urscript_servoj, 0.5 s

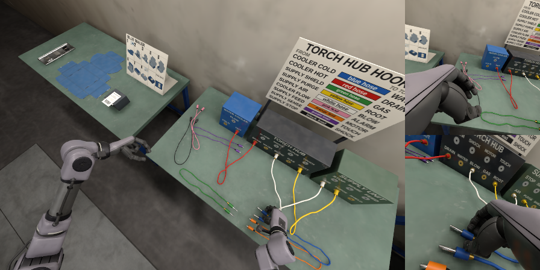R joints -48 4 107 -37 -31 73, 192 -328 15, 11 9 -99, 77 -64 3, 22, tips 15 28 124, 22 65 125, 5 65 125, -11 40 66, -27 37 59. L joints 0 42 123 77 -74 27, 421 241 278, -28 -64 -72, -95 27 14, 23, tips 15 -28 124, 22 -66 125, 5 -66 125, -11 -40 66, -27 -38 60. Torso joints 631. Base. Head 0 64. Camera 222 0 873, 44 0 -90, 0 -100 0
servoj([-0.8311, 0.0676, 1.8743, -0.6439, -0.5353, 1.2757]) # right
rq_move(197) # right
set_thumb([0.015, 0.028, 0.124]) # right
set_index([0.022, 0.065, 0.125]) # right
set_middle([0.005, 0.065, 0.125]) # right
set_ring([-0.011, 0.040, 0.066]) # right
set_little([-0.027, 0.037, 0.059]) # right
servoj([-0.0064, 0.7346, 2.1409, 1.3399, -1.2906, 0.4782]) # left
rq_move(194) # left
set_thumb([0.015, -0.028, 0.124]) # left
set_index([0.022, -0.066, 0.125]) # left
set_middle([0.005, -0.066, 0.125]) # left
set_ring([-0.011, -0.040, 0.066]) # left
set_little([-0.027, -0.038, 0.060]) # left
set_torso([0.631])
set_base([0.000, 0.000, 0.0000])
set_head([0.0003, 1.1159])

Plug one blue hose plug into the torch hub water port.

servoj([-0.8300, 0.0669, 1.8713, -0.6430, -0.5340, 1.2754]) # right
rq_move(255) # right
set_thumb([0.015, 0.034, 0.125]) # right
set_index([0.022, 0.058, 0.125]) # right
set_middle([0.005, 0.057, 0.125]) # right
servoj([-0.0062, 0.7354, 2.1414, 1.3404, -1.2903, 0.4788]) # left
rq_move(193) # left
set_thumb([0.015, -0.027, 0.124]) # left
set_base([0.000, 0.000, -0.0001])
set_head([0.0015, 1.1158])
